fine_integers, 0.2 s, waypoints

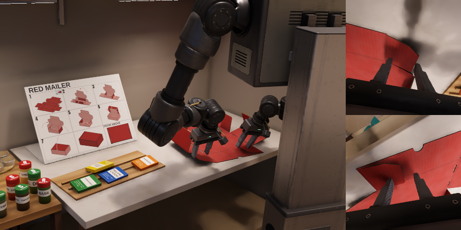R 430 -78 29, 31 27 -91, -19 96 22, 46. L 381 136 36, 35 1 -94, -19 98 -6, 49. Base. Camera -1028 741 741, 89 -30 -34, -31 -95 5
42986,-7782,2901,-2108,27690,3594,4551,38143,13572,3586,-2862,27740,-307,4901,0,0,0

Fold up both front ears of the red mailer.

42939,-7761,1600,-2105,27818,3886,4637,38689,11931,5574,-2923,27678,-687,4586,-11,0,3
